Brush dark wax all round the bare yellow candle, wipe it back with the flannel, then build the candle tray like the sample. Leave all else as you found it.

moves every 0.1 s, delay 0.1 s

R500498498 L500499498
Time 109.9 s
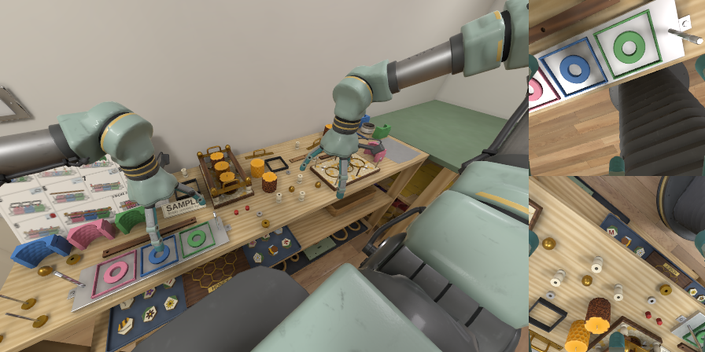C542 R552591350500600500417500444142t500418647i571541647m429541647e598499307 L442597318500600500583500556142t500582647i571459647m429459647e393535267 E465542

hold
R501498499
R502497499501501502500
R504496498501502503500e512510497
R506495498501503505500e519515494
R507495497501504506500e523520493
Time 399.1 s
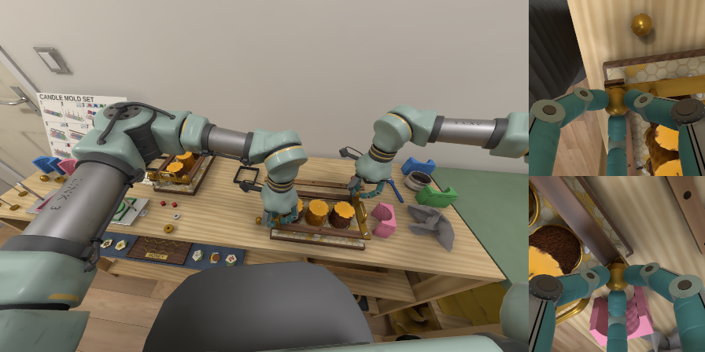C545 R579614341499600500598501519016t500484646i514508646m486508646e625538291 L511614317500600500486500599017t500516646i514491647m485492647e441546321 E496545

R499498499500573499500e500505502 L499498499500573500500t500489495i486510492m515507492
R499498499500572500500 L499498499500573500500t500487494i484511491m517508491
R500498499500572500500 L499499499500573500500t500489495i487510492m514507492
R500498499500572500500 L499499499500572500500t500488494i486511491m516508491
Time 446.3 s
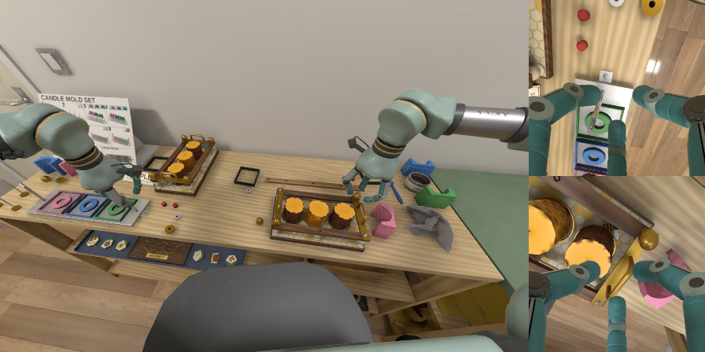C545 R572602332500600500600500492035t500474647i522512646m478513647e627535288 L398605332500600509555508417034t500525646i522487646m478488646e365536267 E496545

L414499509502476499500
L414498509502476499500
L414498509502476499500
L418498508503477499500
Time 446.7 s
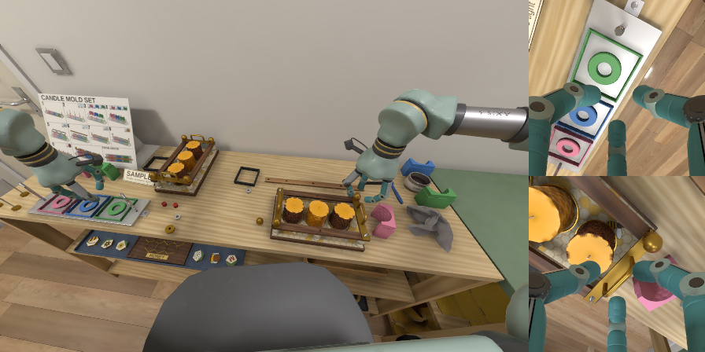C545 R572602331500600500600500503035t500474647i522512646m478513647e627534288 L369605336499599511576508435034t500525646i522487646m478488646e361541260 E496545

L425498507503478499500
L439498506502482499500
L455498504502487499500
L471498503501492500500
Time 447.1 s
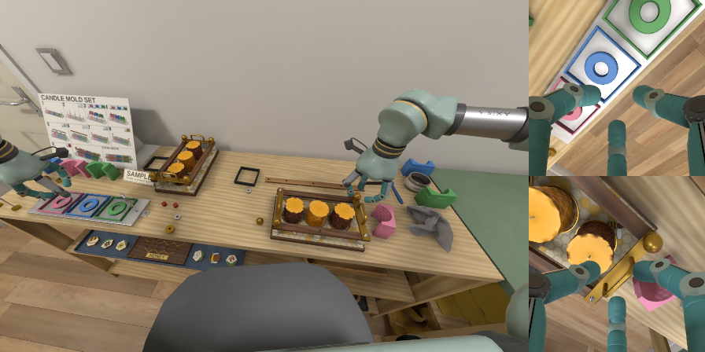C545 R572602331500600500600500503035t500474647i522512646m478513647e628534288 L345606339498599513589507455034t500525646i522487646m478488646e362542262 E496545

hold
L495497500501498501500
hold
hold
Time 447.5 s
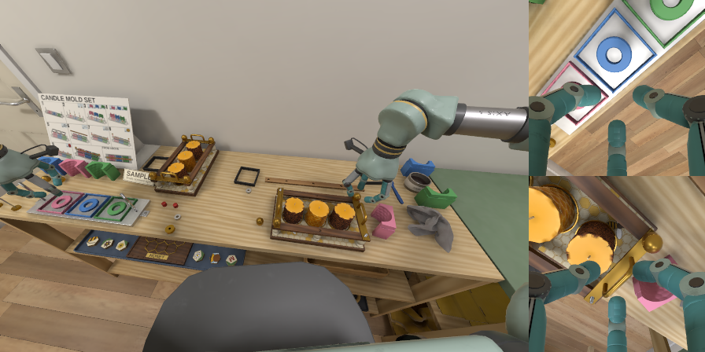C545 R572602331500600500600500502035t500474647i522512646m478513647e627534288 L339605340498599514591508460034t500525646i522487646m478488646e363543264 E496545

hold
hold
hold
L502498499
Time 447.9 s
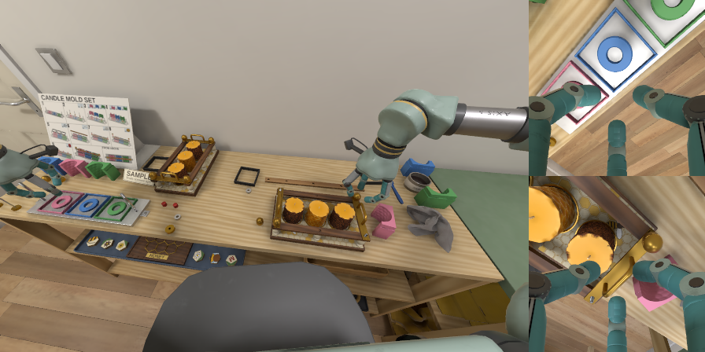C545 R572602331500600500600500502035t500474647i522512646m478513647e628534288 L339605340498599514592508460034t500525646i522487646m478488646e362543264 E496545

R502500499 L503498499
hold
hold
R502499499
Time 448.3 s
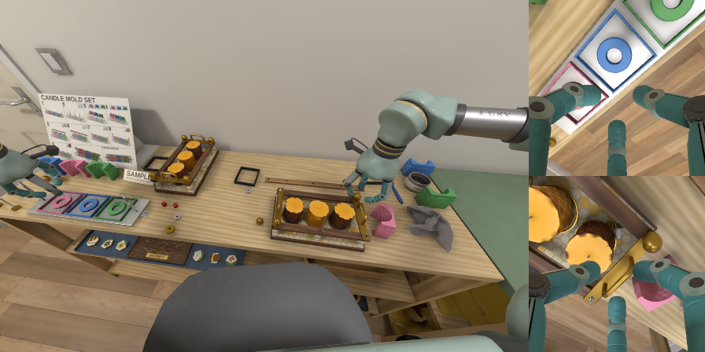C545 R573602331500600500600500502035t500474647i522512646m478513647e628534287 L339605340498599514592508460034t500525646i522487646m478488646e362543264 E496545

hold
hold
hold
B501506498
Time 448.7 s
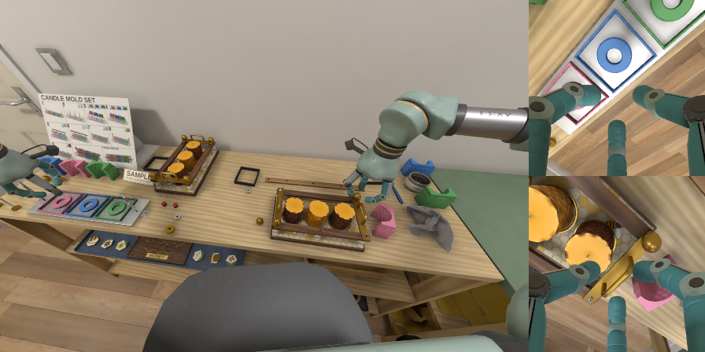C545 R573602331500600500600500502035t500474647i522512646m478513647e628534287 L339605340498599514592508460034t500525646i522487646m478488646e362543264 E496545

B503518495
B505531491
B507542487
B508550485
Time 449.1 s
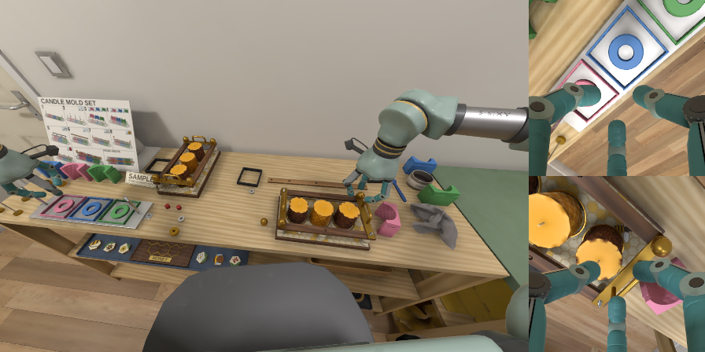C545 R572603331500600500600500502035t500474647i522512646m478513647e625534288 L338605340497599514591508461034t500525646i522487646m478488646e360543265 E496545

B509555483
B509556483
B509553484
B508547486
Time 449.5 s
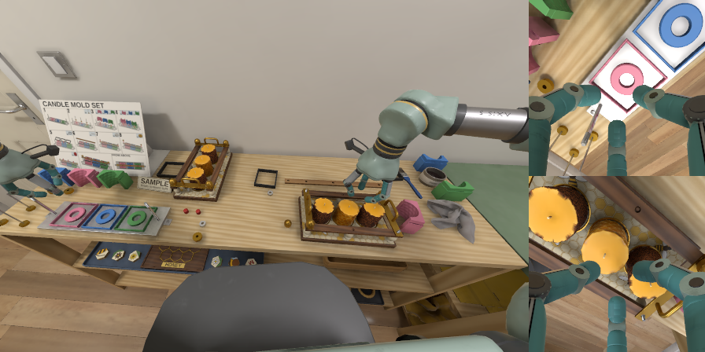C545 R573602331500600500600500502035t500474647i522512646m478513647e629534287 L340606340498599514592508460034t500525646i522487646m478488646e363543264 E496545

B506538488
B504527491
B502514495
B501507498
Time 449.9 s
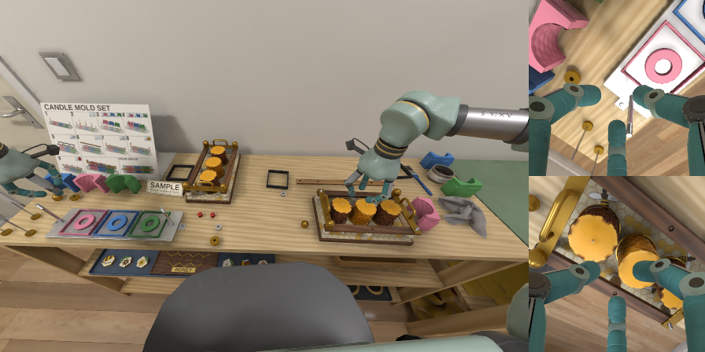C545 R574602331501600500600499502035t500474647i522512646m478513647e630535286 L341606340498599514592507460034t500525646i522487646m478488646e365542264 E496545

B500512497
B501525493
B502538489
B503548486
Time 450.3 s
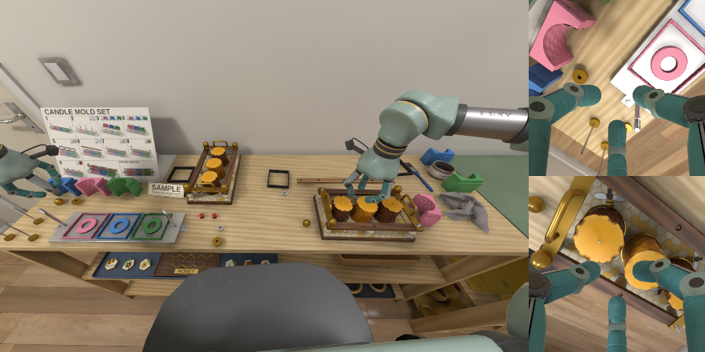C545 R571603331499600500600501502035t500474647i522512646m478513647e624534288 L338604340497599514591509460034t500525646i522487646m478488646e359543264 E496545

B504554485
B504556484
B503554484
B503549485
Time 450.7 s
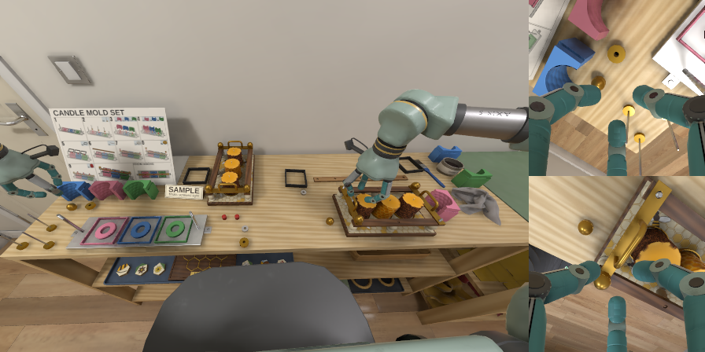C545 R573602331501600500600499502035t500474647i522512646m478513647e631534288 L340606340498599514592507460034t500525646i522487646m478488646e367543263 E496545

B503541488
B502531491
B501519495
hold
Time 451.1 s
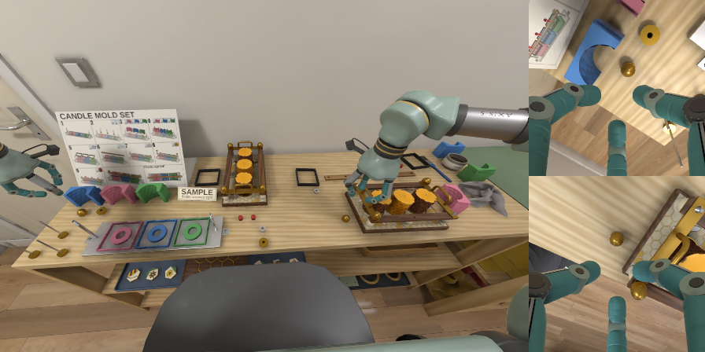C545 R574602331501600500600499503035t500474647i522512646m478513647e631535287 L340606340498599514592507460034t500525646i522487646m478488646e365542264 E496545

hold
hold
hold
hold
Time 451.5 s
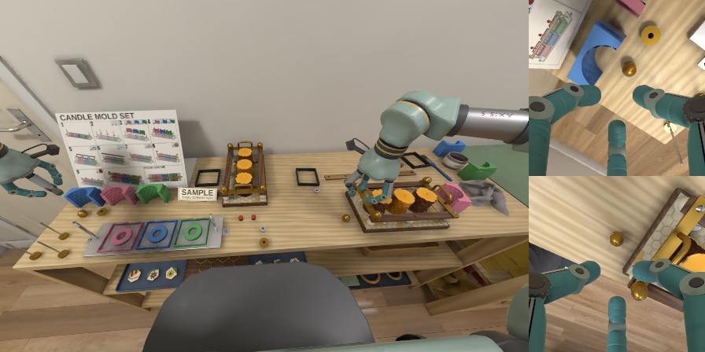C545 R573603331500600500600500502035t500474647i522512646m478513647e627535287 L340604340497599514591508460034t500525646i522487646m478488646e361542264 E496545

hold
hold
hold
hold
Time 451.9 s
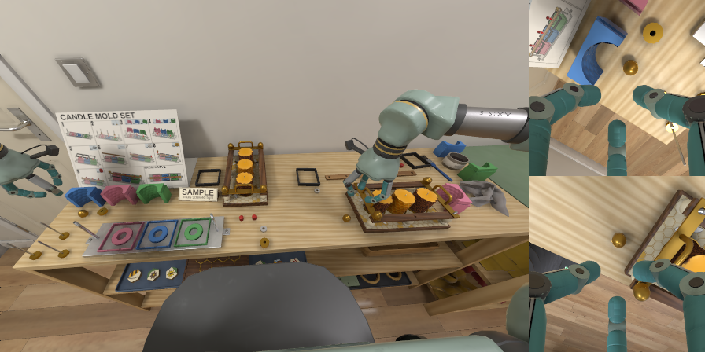C545 R573602331500600500600500502035t500474647i522512646m478513647e628534287 L340606340498599514592508460034t500525646i522487646m478488646e363543264 E496545

hold
hold
hold
R501505499 L501508498
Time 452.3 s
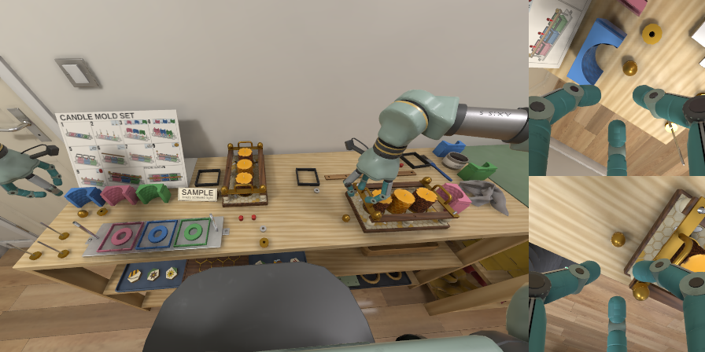C545 R573602331500600500600500502035t500474647i522512646m478513647e628534287 L339605340498599514592508460034t500525646i522487646m478488646e362543264 E496545

R501513499 L502519497
R502525499 L504534495
R503534499 L505543495500499500500
R503540499500499500500 L504542495
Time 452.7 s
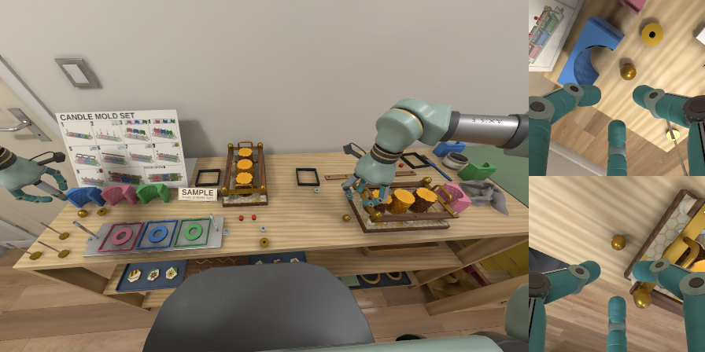C545 R573609331500600500600500502035t500474647i522512646m478513647e628538288 L340615339498599514592508461034t500525646i522487646m478488646e362547264 E496545

R503540499 L502533496
R503533499 L502520497500500500500
R502524499
R501514499
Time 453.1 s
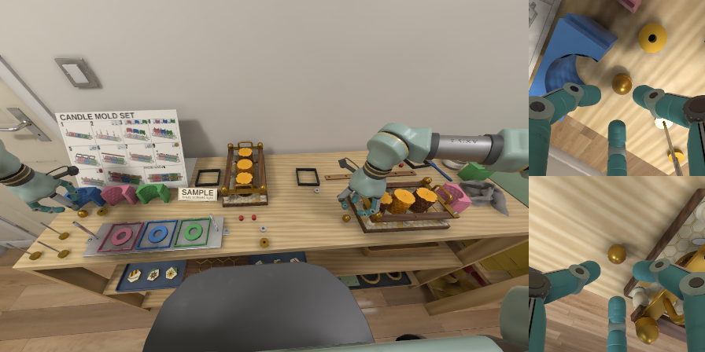C545 R574620331500600500600500503035t500474647i522512646m478513647e628543290 L341624338497599514592508461034t500525646i522487646m478488646e361550264 E496545

hold
hold
hold
hold
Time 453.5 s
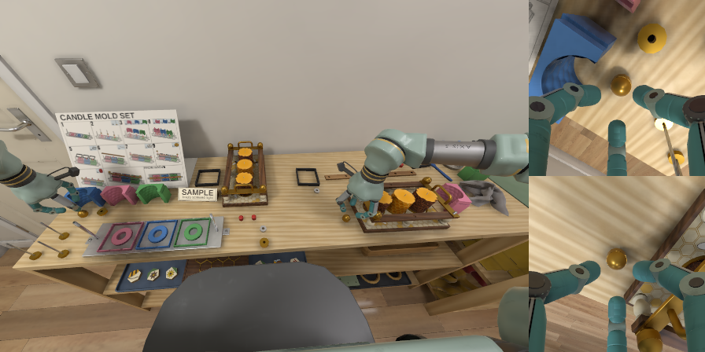C545 R574623331500600500600500503035t500474647i522512646m478513647e628545290 L341624338497599514592508461034t500525646i522487646m478488646e361550264 E496545

R502505498 L500504500
R502512498 L500511500
R502520497 L500519501
R501524498 L501524500
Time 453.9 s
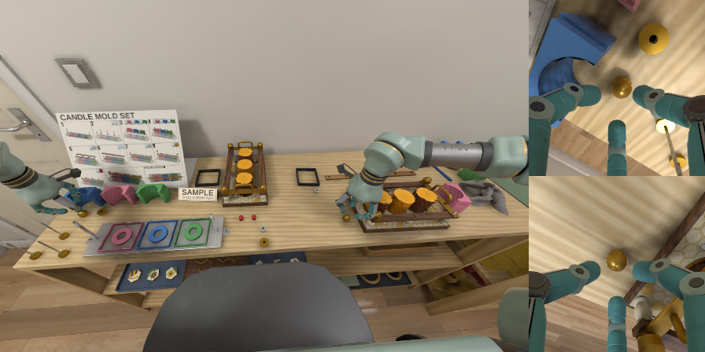C545 R574625331500600500600500503035t500474647i522512646m478513647e628545290 L340627339497599513592508461034t500525646i522487646m478488646e362551264 E496545

R501524498 L501523500
R501520499 L501519499
R501512499500500501500 L501511499
hold
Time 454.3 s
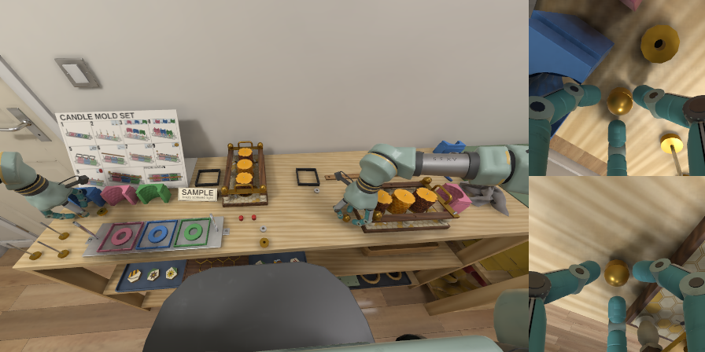C545 R574633331500600500600500503035t500474647i522512646m478513647e628549291 L340634339498599513592508461034t500525646i522487646m478488646e362554266 E496545

hold
hold
Rt500504500i497498500m504498500 Lt500496500i497502500m503502500
Rt500505500i496498500m504497500 Li496502500m504502500
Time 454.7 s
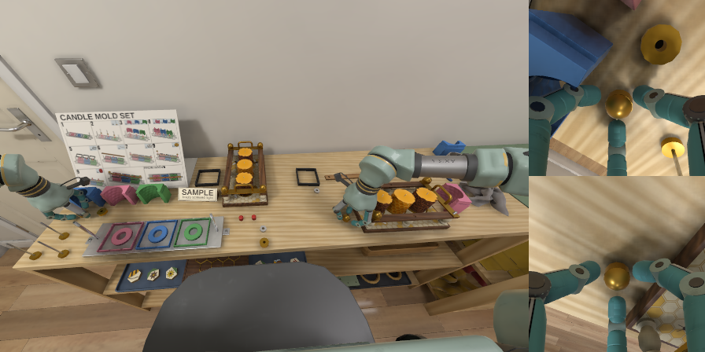C545 R574634331499600500600501503033t500475647i521512646m479513647e628550291 L340635339497599514592508461033t500524646i521488646m479488646e362555266 E496545

Rt500505500m504497500 Lt500496500i496502500
Rt500505500i496498500m505497500 Lt500496500i496502500m504502500
Rt500505500i496498500m505497500 Lt500496500i496502500m504502500
Rt500505500i496498500m505497500 Lt500495500i496503500m504502500
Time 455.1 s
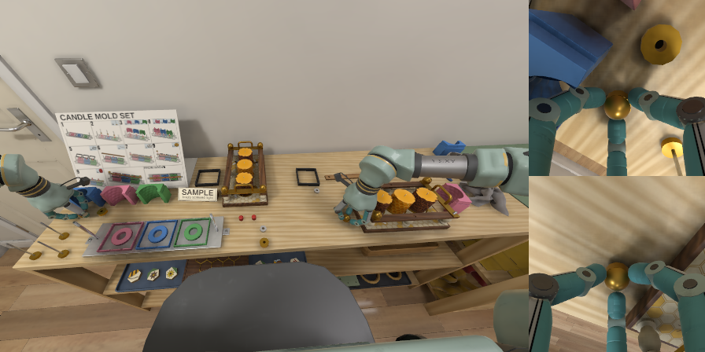C545 R574634331499600500600501503023t500481647i517510646m483509647e628550291 L340635339497599514592508461024t500520646i517490647m483490646e362555266 E496545

Rt500501500i500499500m505497500 Lt500499500i499501500m501501500
Rt500503498i497498498m504498498 Lt500496498i495503497m505503497
Rt500506497i492495496m507496496 Lt500493496i490506495m509505495
Rt500507497i491495496 Lt500491496i489507494m511506494
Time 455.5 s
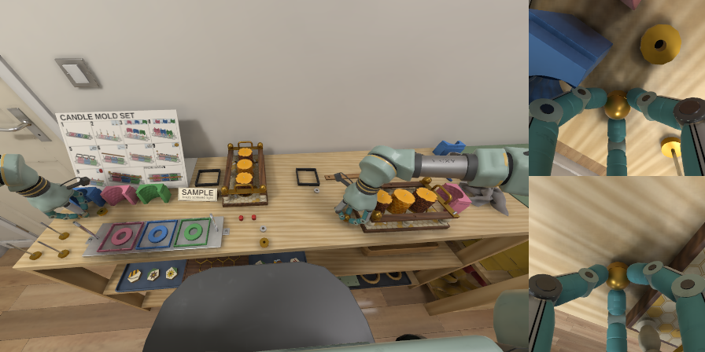C545 R574634331499600500600501503019t500483647i517509647m486508647e628550291 L340635339497599514592508461021t500519647i516490647m484491646e362555266 E496545

Rm507496496 Lm510506495
hold
Li490506495
Ri492495496 Lm509506496
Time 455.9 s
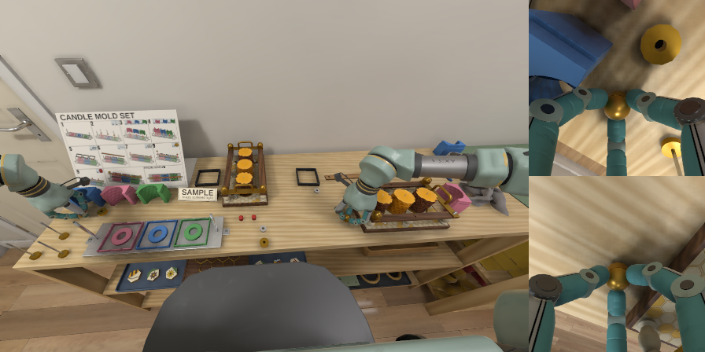C545 R574634331499600500600501503018t500483646i516509646m486508647e628550291 L340635339497599514592508461020t500518646i516491646m485491646e362555266 E496545

Rm508496496
Ri491495496
Rt500507497
R501494499i491494495 L501493499
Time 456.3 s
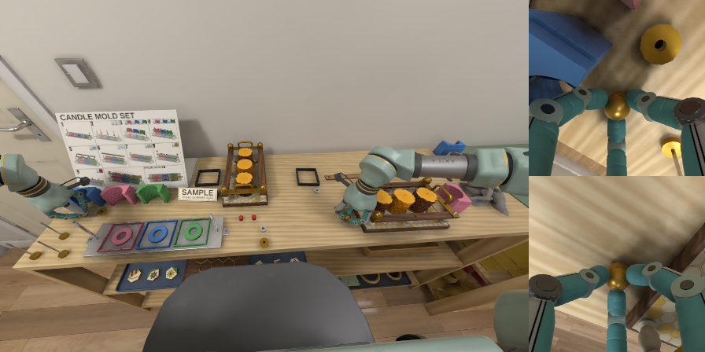C545 R574634331499600500600501503018t500483646i516509646m486508647e628550291 L340635339497599514592508461020t500518646i515491646m485491646e362555266 E496545

R501485499m509495495 L501484499
R500470501500499500500 L501470499
R499455503500496500500 L501454499
R498446511500486500500t500508497i490494495m510495495e492468503 L503442499
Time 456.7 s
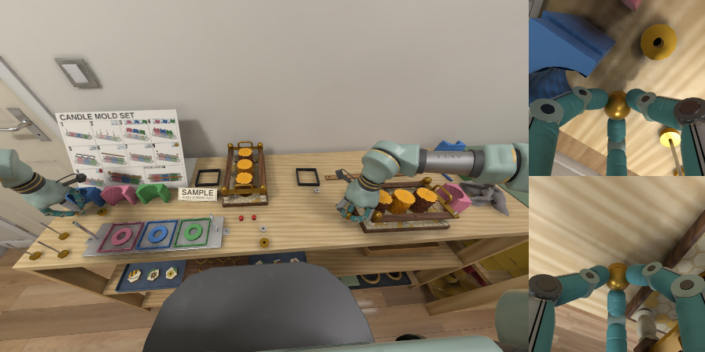C545 R574626331500600500600500505017t500483646i516509646m487507646e628547290 L340628339497599514592508461020t500518646i515491646m485491646e362552265 E496545

R495446522500472500500e486467510 L506434500
R492452533500460500500t500508496e478468518 L518435502500499500500
R489459540500453500500i490493495 L536442506500498500500
R489465543500450500500 L555456509499497500500
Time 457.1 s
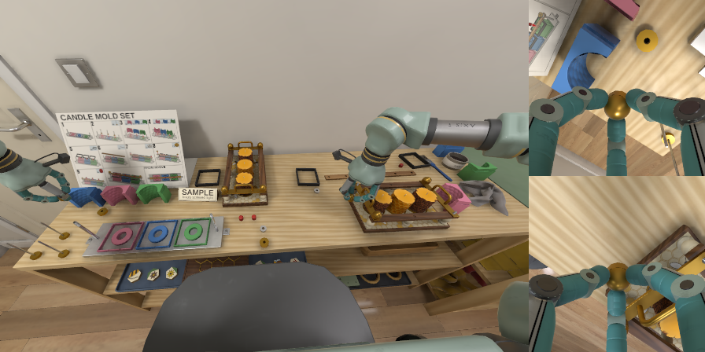C545 R572612339500600500594501535017t500484646i516509646m487508646e625539293 L344609340497599514592508461020t500518646i515491646m485491646e361546263 E496545

R489467543500448500500 L571473511499497500500e507481510
R490468543500448500500 L581486513499496500500
R490469542501448500500 L585494513499496500500
R491479537501455500500 L587497513500496500500i490505495m509507495
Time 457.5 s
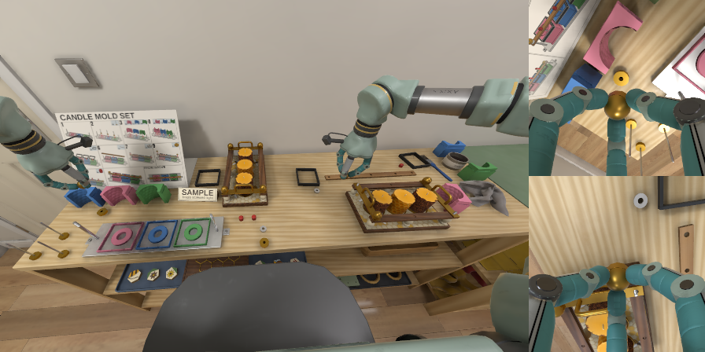C545 R568601354500600499559501581017t500484646i516509646m487508646e615530300 L366601343497599513593508465020t500518646i515491646m485491646e363539264 E496545

R493496527501466500500 L587498514500496499500
R496511516500478500500 L587498514500496499500
R499521507 L588498514499496499500
R500520502 L588499514499496499500
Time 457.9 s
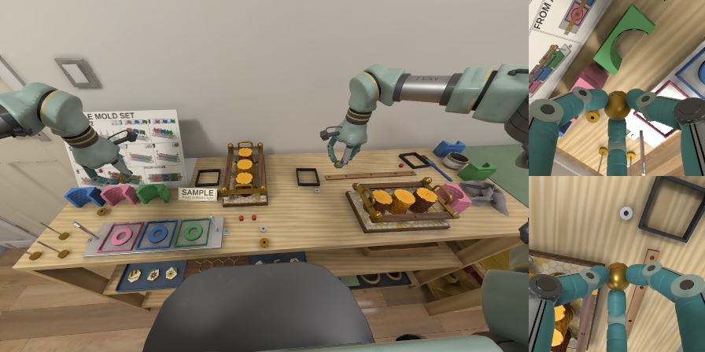C545 R566600362500600499525501597017t500484646i516509646m487508646e608528306 L395601348496599512595508469020t500518646i515491646m485491646e369536274 E496545

R501512500501499500500 L588499513499495499500
L587499513500495499500
L586499513500496499500
L586499514500496499500
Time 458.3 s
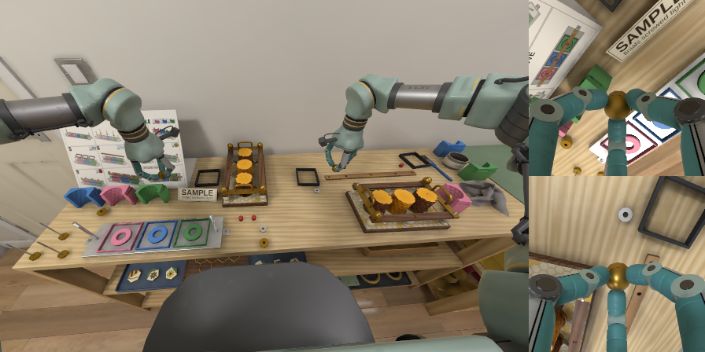C545 R566605363500600499523501597017t500484646i516509646m487508646e607531307 L424601352496599511596507474020t500518646i515491646m484491646e380533289 E496545

L586499514500496499500
L587499514500496500500
L587499514500496500500
L586498514500496500500
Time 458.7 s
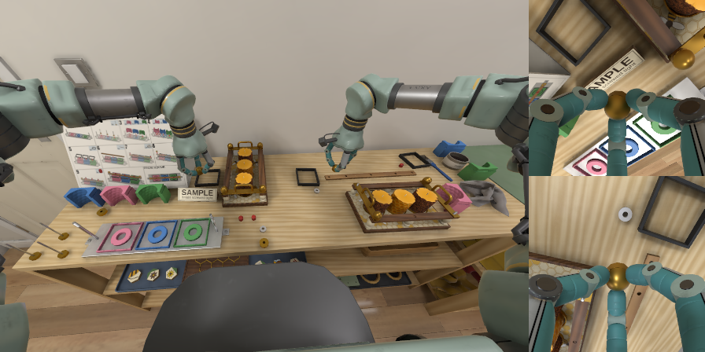C545 R566605363500600500523500597017t500484646i516509646m487508646e607531307 L452601357495599510597507479020t500518646i515491646m484491646e398532304 E496545

L586499514500496499500
L582499513500496499500
R499498498 L574502511500496499500
L558507508
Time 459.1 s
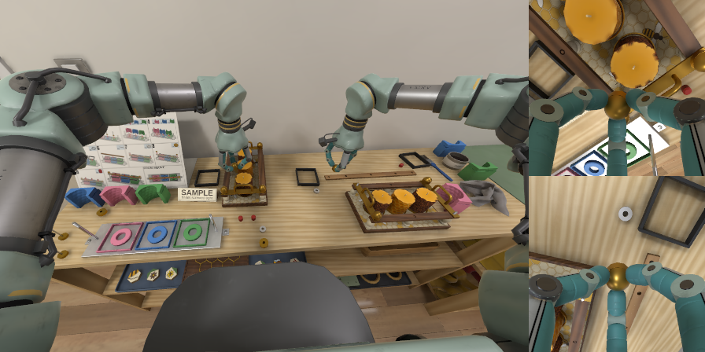C545 R566605363500600500523500597017t500484646i516509646m487508646e607531307 L481601362495599509598506483020t500518646i515491646m484491646e423533315 E496545

L537513505
L518514502i491506495
hold
L500503499
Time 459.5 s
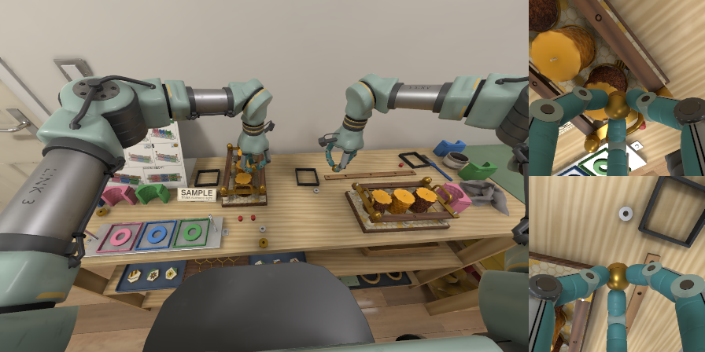C545 R566605363500600500523500597017t500484646i516509646m487508646e606531307 L493606364495599509599506485020t500518646i515491646m485491646e437537319 E496545

hold
hold
hold
hold
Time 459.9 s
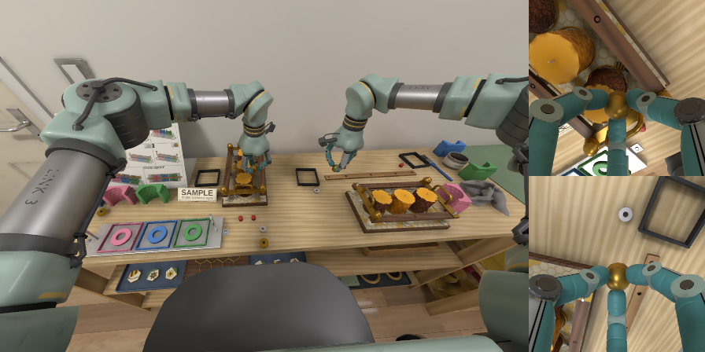C545 R566605363500600500523500597017t500484646i516509646m487508646e607531307 L493606364495599509599506485020t500518646i515491646m485491646e438537319 E496545

hold
R498498498 L497499498
hold
hold
R498498499
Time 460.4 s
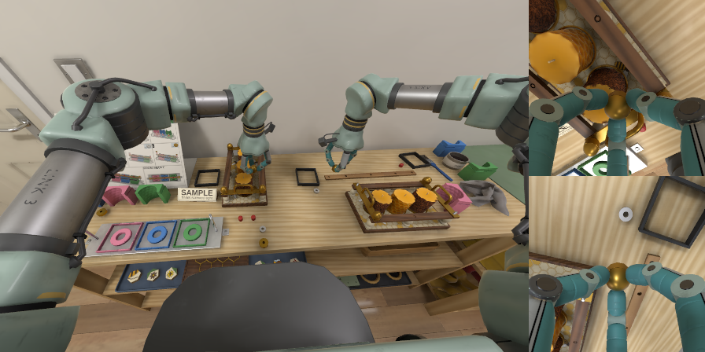C545 R566605363500600500523500597017t500484646i516509646m487508646e607531307 L493606364495599509599506485020t500518646i515491646m485491646e437537319 E496545

Rt501508497i489493494
hold
hold
B500498496
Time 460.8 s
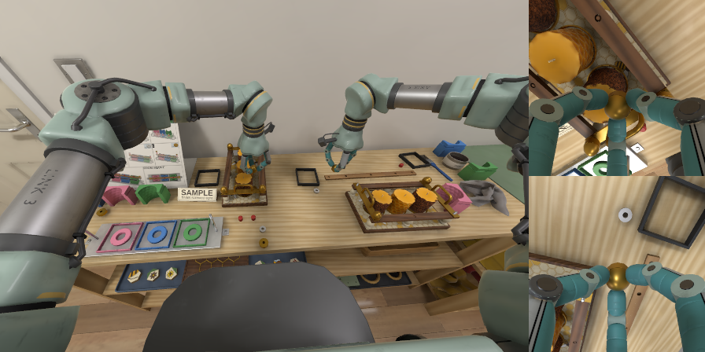C545 R565605363500600500523500597017t500484646i516509646m487508646e606531307 L493606364495599509599506485020t500518646i515491646m485491646e437537319 E496545

B501490483
B501479465
B500470451
B500466445
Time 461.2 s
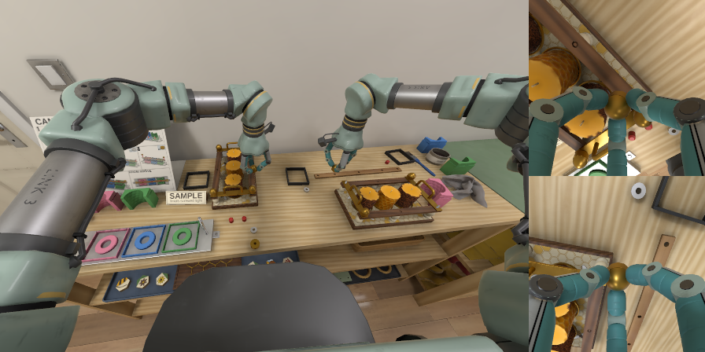C545 R567604363501600500523500597017t500484646i516509646m487508646e609531306 L494606364496599509599505485020t500518646i515491646m485491646e440537319 E496545

B501469449
B501477462
B500489481
L488498498500499499500 B501493488
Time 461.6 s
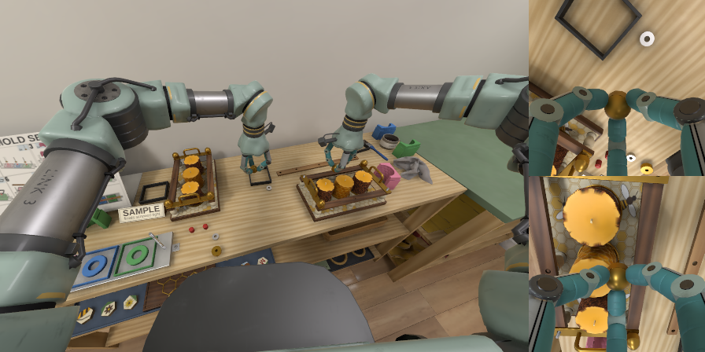C546 R564605363499600500523501597017t500484646i516509646m487508646e602531307 L492606363494599509599507485020t500518646i515491646m485491646e432537318 E496545

B504487477
Lt500492496i492506496 B506475459
B507467447
L515500500 B507465446
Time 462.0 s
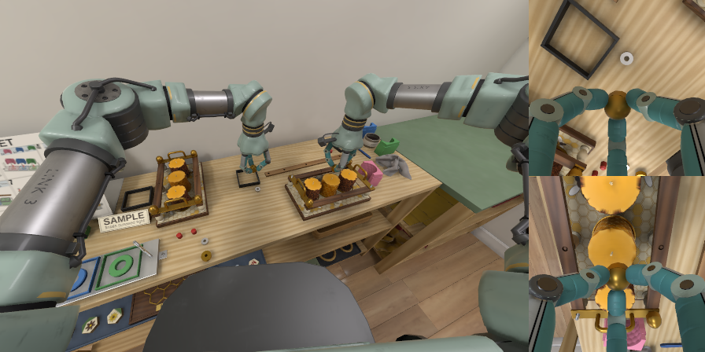C545 R567604363501600500523500597017t500484647i516509646m487508646e607531309 L494606364497600509599505486020t500518646i515491646m485491646e438537318 E496545

B507470454
B504482471
hold
hold
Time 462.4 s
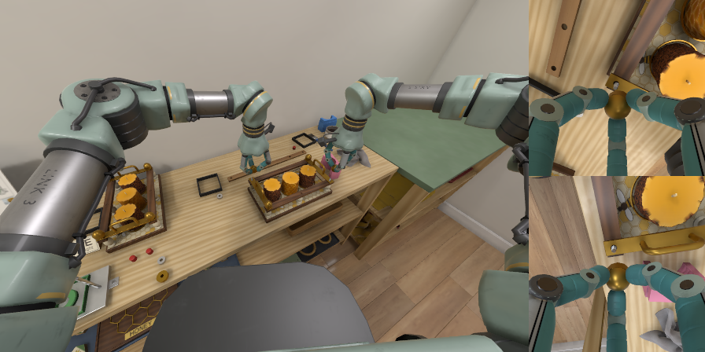C546 R563606362499600499523501597017t500484647i516509646m487508646e601531306 L491606363494599509599508486020t500518646i515492646m485491646e432537318 E496545

hold
R503500500
hold
hold
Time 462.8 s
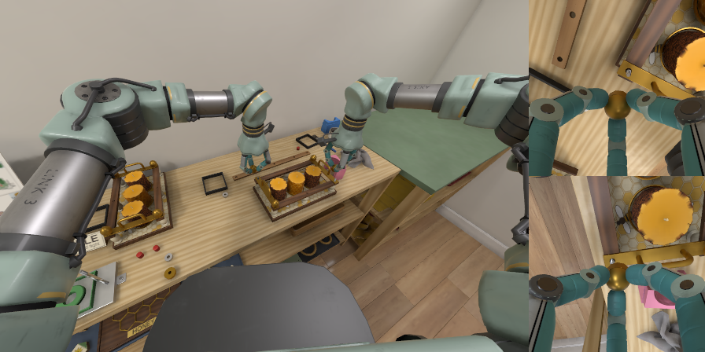C545 R566604363500600500523500597017t500484647i516509646m487508646e607531307 L493606364495599509599506486020t500518646i515492646m485491646e439537319 E496545

hold
hold
hold
hold
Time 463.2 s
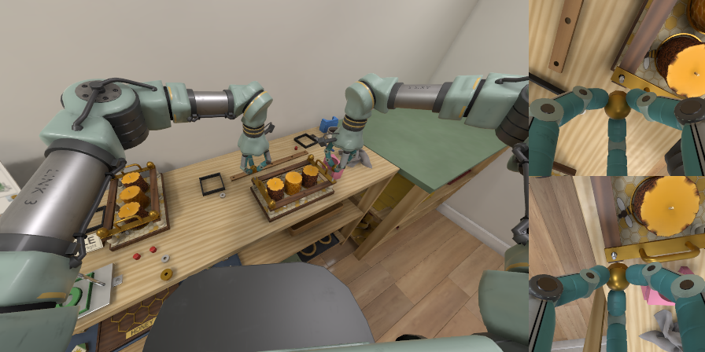C545 R565605363500600500523500597017t500484647i516509646m487508646e606531307 L493606364495599509599506486020t500518646i515492646m485491646e437537319 E496545

hold
hold
hold
R501505497 L501504500499500499500
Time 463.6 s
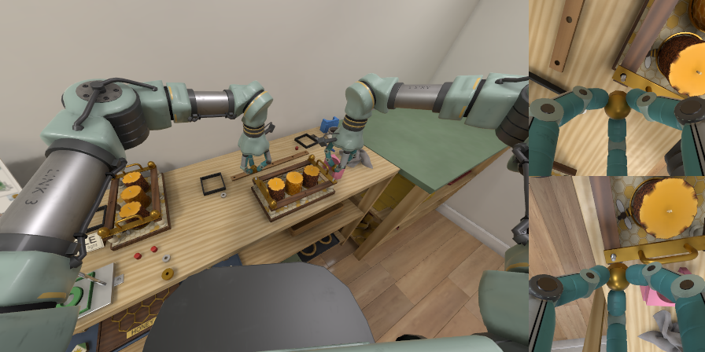C545 R565605363500600500523500597017t500484647i516509646m487508646e606531307 L493606364495599509599506486020t500518646i515492646m485491646e437537319 E496545

R502513496 L502511502499501498500
R503521495t501508496i488493494m509496495 L504518503499501497500
R503524496 L504521503499501498500
R502520497 L503519502
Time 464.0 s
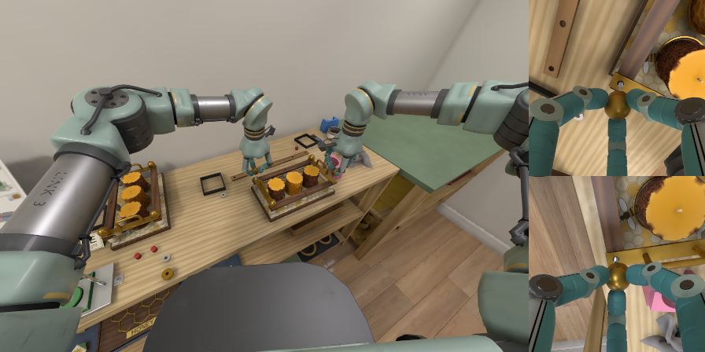C545 R566610362500600500523500597017t500484646i516509646m487508646e607533307 L494610365497600508599504485020t500518646i515492646m485491646e438540320 E496545

R501514498 L501514500
R500509499 L499509499
R499506499 L498506498
L498504498i491505496m508507496
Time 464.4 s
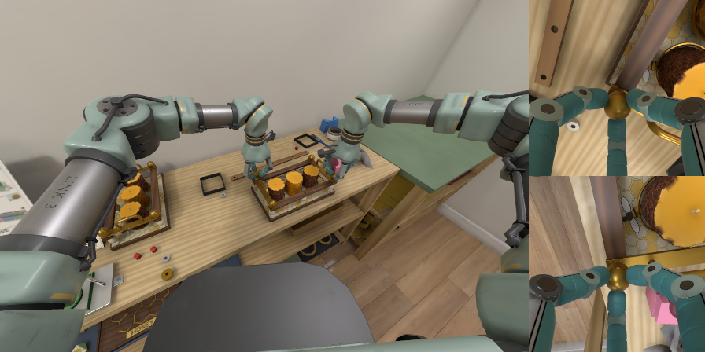C545 R567615362500600500523500597017t500484646i515509646m486508646e608537307 L495615365498600508599504485020t500518646i516492646m485492646e439543320 E496545

R499501500
hold
hold
L499498498
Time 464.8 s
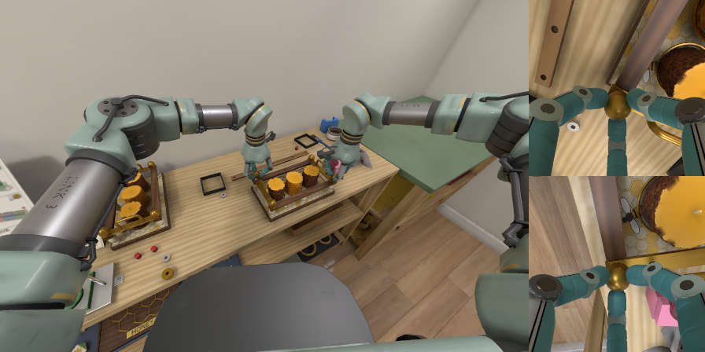C545 R567616362500600500523500597017t500484646i515509646m487508646e608537308 L495615366498600508599503485020t500519646i516492646m485492645e439544321 E496545

L499492498
L499487498
L499484498
L499487498
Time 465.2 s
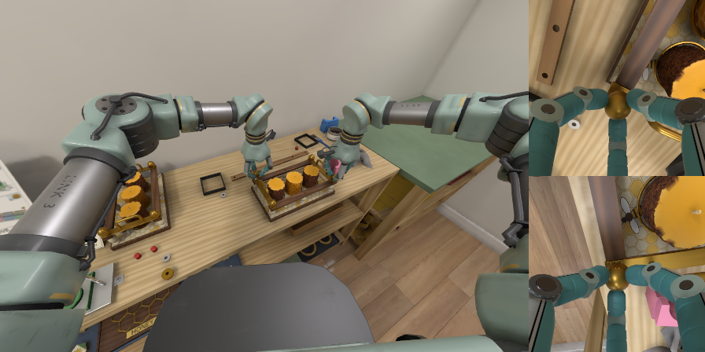C545 R567616362500600499523501597017t500483646i515509646m487507646e608537308 L495613365498600507599504485020t500519646i515491646m484492646e439543321 E496545

hold
Rt501508496i489493494m508497496 L499496499
hold
hold
